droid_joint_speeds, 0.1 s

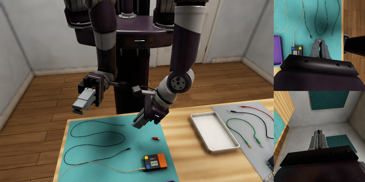R joints -32 51 43 95 41 -104 90, 507 -75 238, 98 -13 12, -10 13 99, 5. L joints 1 44 33 89 67 35 27, 435 80 104, 0 -52 -85, -100 -2 1, 9. Torso joints 812. Camera 820 97 552, -78 -4 -62, -6 100 0

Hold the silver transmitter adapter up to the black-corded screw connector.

[-0.28, 0.41, -0.09, -0.50, 0.25, -0.07, -0.05, 1.00, -0.09, 0.10, -0.50, -0.24, -0.56, 0.33, 0.80, 1.00, 0.000]
